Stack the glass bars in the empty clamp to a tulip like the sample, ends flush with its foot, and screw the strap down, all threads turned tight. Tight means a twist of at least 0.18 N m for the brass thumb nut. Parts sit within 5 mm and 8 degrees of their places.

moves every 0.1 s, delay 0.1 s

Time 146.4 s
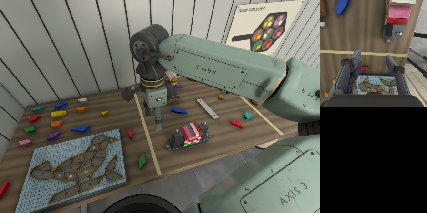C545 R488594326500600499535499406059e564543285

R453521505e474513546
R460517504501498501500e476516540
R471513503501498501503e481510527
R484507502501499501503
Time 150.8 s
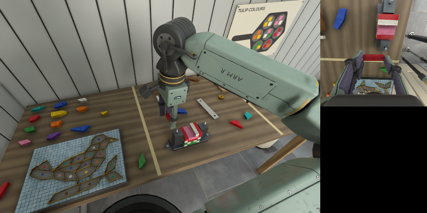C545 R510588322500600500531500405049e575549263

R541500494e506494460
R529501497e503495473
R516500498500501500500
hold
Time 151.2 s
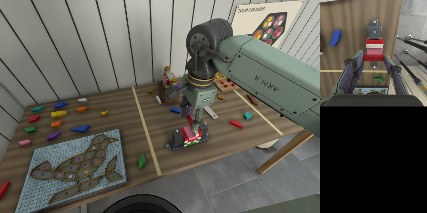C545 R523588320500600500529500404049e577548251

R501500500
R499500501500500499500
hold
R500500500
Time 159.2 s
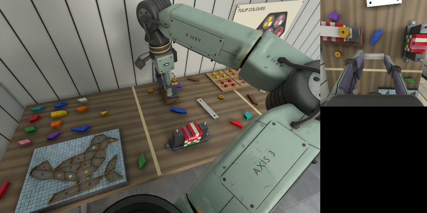C545 R506583350515599506531501405049e562539286

R523507450
R522507451498501500500
R521507453
R520507455499502500500
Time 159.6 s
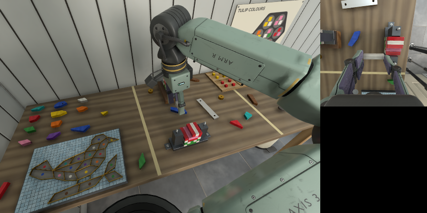C545 R515585330515599505530501405049e572542267

R515505466
R510503478
R505502489
hold
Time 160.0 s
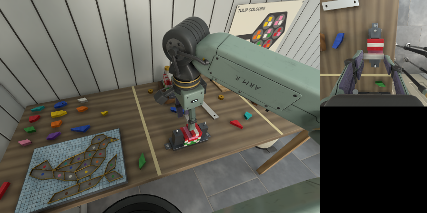C545 R520587319515599505529500404049e576545256

hold
hold
R499505501
R499511501
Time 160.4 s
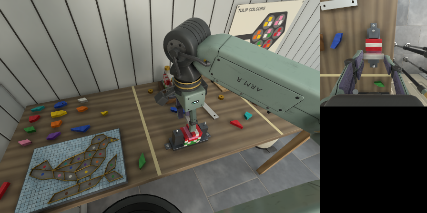C545 R520588319515599505529500404049e576546257

R499519500
R499523500
R499521500
R500515500
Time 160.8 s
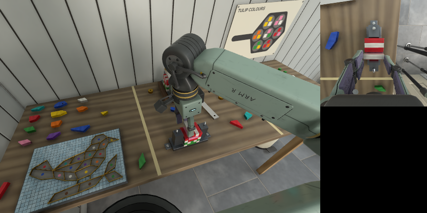C545 R519595319515599504529500404049e576548257

R501509500
R503504500
hold
hold
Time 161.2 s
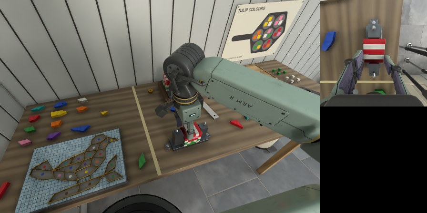C545 R520598319515599505529500404049e577551257

hold
hold
R500501500500500500510
hold
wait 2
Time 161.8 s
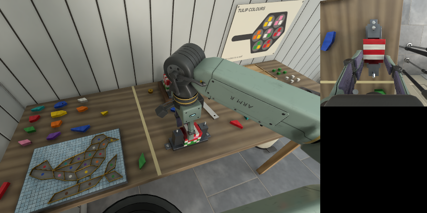C545 R520599319515599505529500404058e577551257

R500498500
R500492500
R499483499500499500500
R493472498500496500500
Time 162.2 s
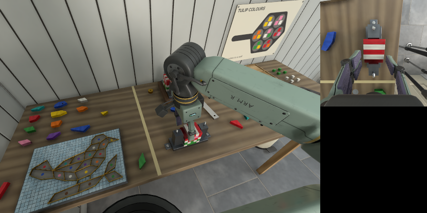C545 R520597319515599505529500404059e577550257

R485467495500491500503
R470478491499482501503e493488515
R456494487499473501500
R449505485499469501500
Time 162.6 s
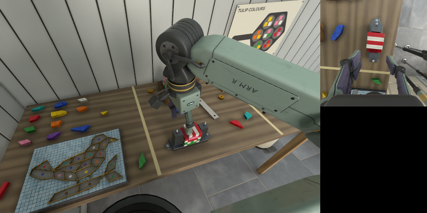C545 R513586317513599507542500409062e575545260

R447508484499468502500
R448508484498469502500
R448508484498469501500e480498544
R448508484498468501500e475496545
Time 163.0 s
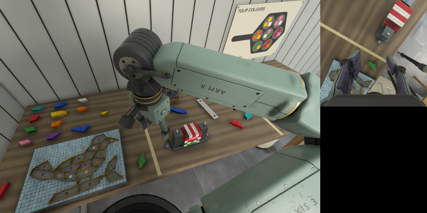C545 R489589310508599510581500441062e568545280

R447508484498468501500e470496547
R448507484498469502500e465498547
R448507484498468501500e460497546
R448508484498468501500
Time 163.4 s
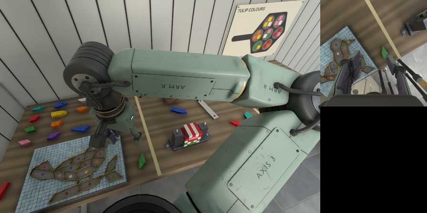C545 R467592304502599510599500483062e553543300

R448508484498469501500
R448507484498469501500
R447507484498468500500
R448507484498469500500
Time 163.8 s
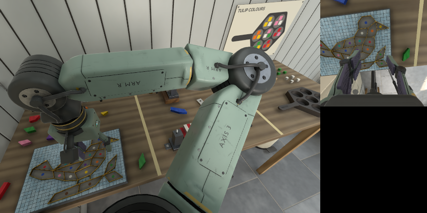C545 R445595297498600507596499529062e530542317

R448508484498469500500
R447508483498468500500
R448507484499468500500e439505515
R448507484499468500500e439506510
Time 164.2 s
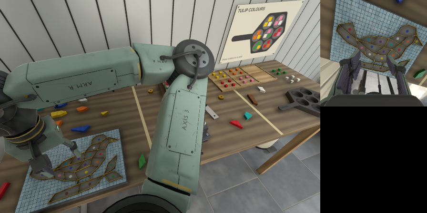C545 R424598290498600503573500568062e504544326

R449507485499469500500
R449507485499469499500
R448507484500469499500
R449508485500470499500
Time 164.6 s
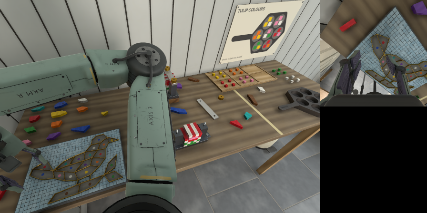C545 R402601284499600501535500594062e478548327

R453507486500472500500
R464505490500478500500
R477503494500486500500
R489502497500493500500
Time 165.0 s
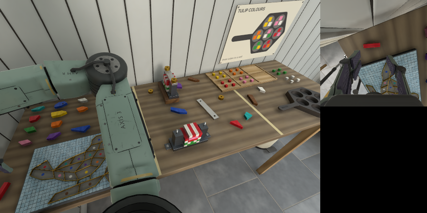C545 R386604279500600500502500600062e463552324

hold
R500500501500500501500
hold
hold
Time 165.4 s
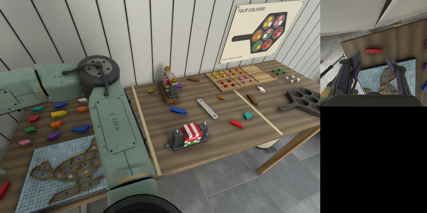C545 R383604278500600500496500600062e460552324

R500505500
R500511501
R500520501
R500524501
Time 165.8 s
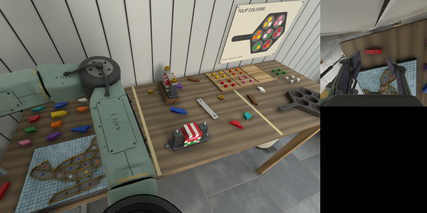C545 R383606278500600500496500600062e461553324

R500521500
R500513500
R500507500
hold
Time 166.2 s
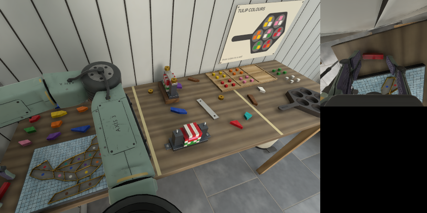C545 R383614278500600500496500600062e460557325

R500500500
hold
R500499500500500500482
R500500500
hold
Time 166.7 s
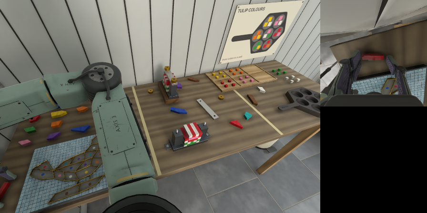C545 R383615279500600500496500600058e460558325

hold
hold
hold
R500500500500500500493
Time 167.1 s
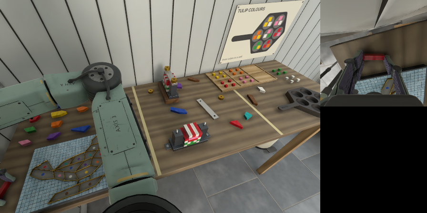C545 R383615279500600500496500600049e460558325

R500500500500500500504
R500499500
R500492500
R502482501500501500500
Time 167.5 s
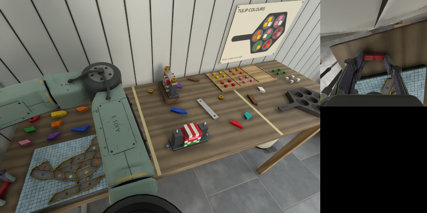C545 R383615279500600500496500600049e460557325

R510471503500506500500
R521465506500513500500
R536473511500522500500
R548485515500530500500
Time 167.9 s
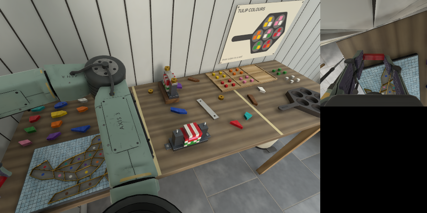C545 R389602280499600500509500600049e470550326

R553493517500533499500e559486506
R554494517499534499500e560486501
R554494516499534499500
R555494516499534499500
